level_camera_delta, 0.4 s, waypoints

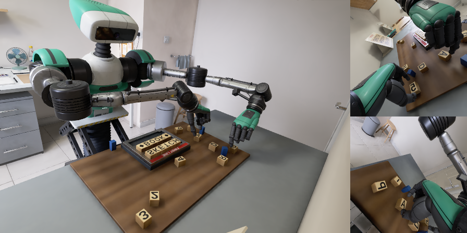R 132 372 719, 25 97 -5, 50 -9 86, 23, tips 15 21 125, 15 74 126, 6 43 74, -10 41 66, -21 39 60. L 272 375 652, -6 100 -6, 67 8 74, 23, tips 15 -20 125, 15 -74 126, 6 -43 74, -10 -40 66, -21 -39 59. Base. Camera 429, 4 41 91, 99 -10 0

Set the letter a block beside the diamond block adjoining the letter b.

R504504502498497499501t501500500i500500500m500500500r500500500l500500500 L500501500500500500501t500500500i500500500m500500500r500500500l500500499 B500500500
